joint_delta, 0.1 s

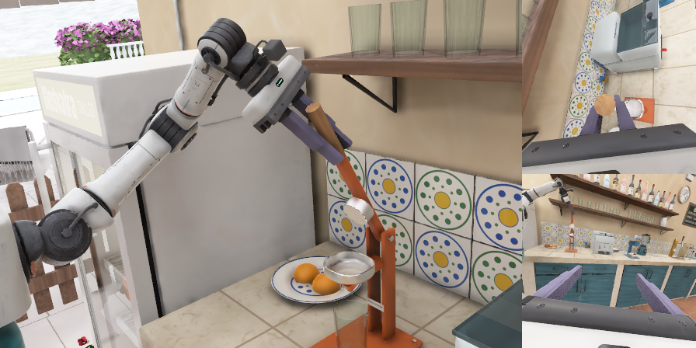R joints 13 54 11 78 -46 88 -76, 475 -353 1062, 34 94 -7, 94 -34 0, 128. L joints 27 118 8 93 -95 96 3, 357 637 1313, 42 54 -73, 25 -84 -48, 26. Torso joints 369. Camera 920 67 1536, -77 56 -30, 60 79 -9

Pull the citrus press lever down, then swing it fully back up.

L498491510434502480536474
